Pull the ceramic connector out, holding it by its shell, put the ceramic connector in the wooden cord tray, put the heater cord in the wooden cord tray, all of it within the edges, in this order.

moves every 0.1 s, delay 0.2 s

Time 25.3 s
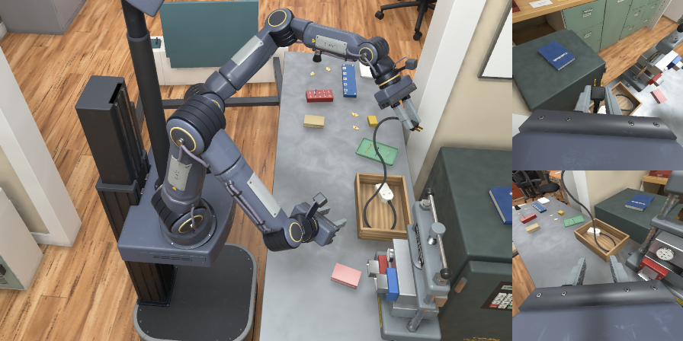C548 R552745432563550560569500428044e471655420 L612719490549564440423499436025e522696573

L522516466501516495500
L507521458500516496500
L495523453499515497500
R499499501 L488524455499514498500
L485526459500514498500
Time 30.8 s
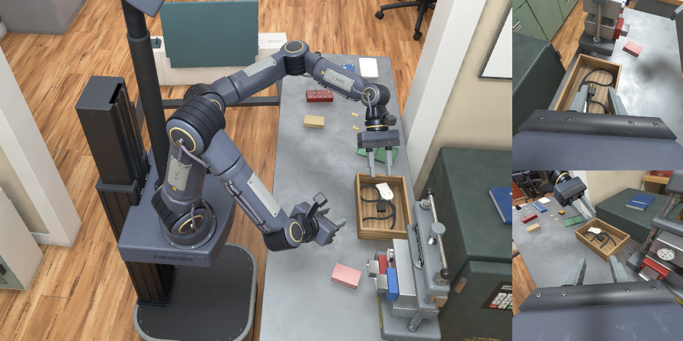C548 R552745433563550560569500428044e471655420 L590755479510568428401499486038e530720577

L494491518499496499500
L497495509
hold
L499499499500500500500
hold
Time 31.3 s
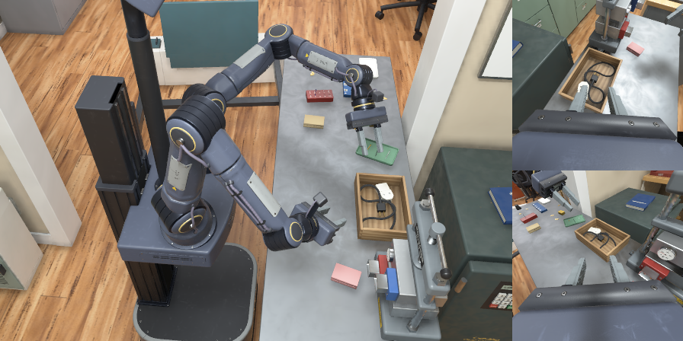C548 R552745433563550560569500428044e471655420 L587749492519567428403500475038e520715589

R499499500 L499499500
hold
hold
hold
hold
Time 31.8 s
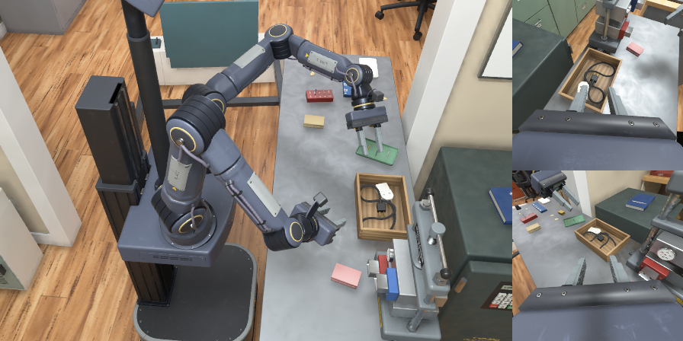C548 R552745433563550560569500428044e471655420 L587749492519567428403500475038e519715589

hold
hold
hold
hold
hold
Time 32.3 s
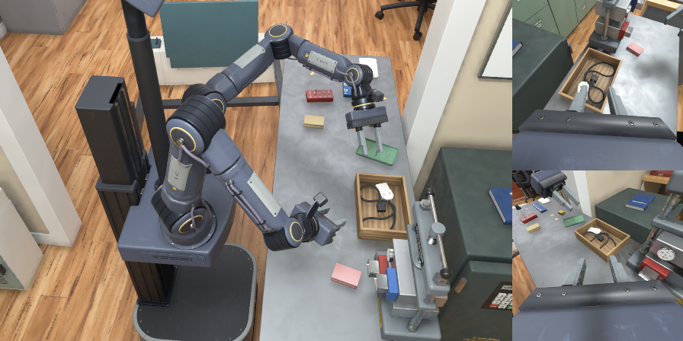C548 R552745433563550560569500428044e471655420 L587749492519567428403500475038e520715589

done
